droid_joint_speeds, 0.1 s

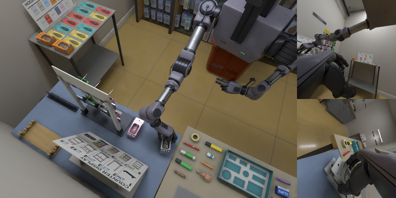R joints 58 -13 33 44 -87 -126, 647 25 39, 35 37 -86, -59 80 10, 51, tips 15 13 124, 23 79 125, 5 79 125, -12 41 58, -27 39 53. L joints -60 14 138 100 -60 -56, 80 38 53, -16 -87 -47, -76 41 -50, 63, tips 15 -8 124, 24 -86 126, 5 -86 125, -11 -40 66, -27 -38 59. Torso joints 428. Base. Camera 928 150 1072, -35 -33 -88, -68 73 -1

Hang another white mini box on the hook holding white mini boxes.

[-0.09, -0.02, 0.40, -0.03, -0.23, 0.22, 0.62, 0.000, 0.000, 0.000, 0.000, 0.000, 0.000, 0.000, 0.000, 0.000, 0.000, 0.000, 0.000, 0.000, 0.000, 0.000, 0.00, -0.01, 0.00, 0.00, 0.00, 0.00, 0.34, 0.000, 0.000, 0.000, 0.000, 0.000, 0.000, 0.000, 0.000, 0.000, 0.000, 0.000, 0.000, 0.000, 0.000, 0.000, 0.000, 0.000, 0.000, 0.00]
